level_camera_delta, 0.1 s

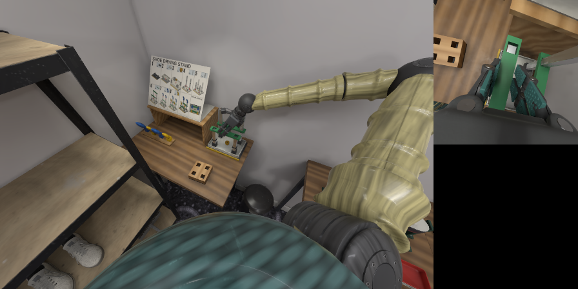R 42 563 619, -42 88 21, 46 1 89, 31. Base. Head -25 48. Camera 753, 0 74 67, 100 0 0

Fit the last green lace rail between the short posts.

R500504500500500500489 B500500500 E500500
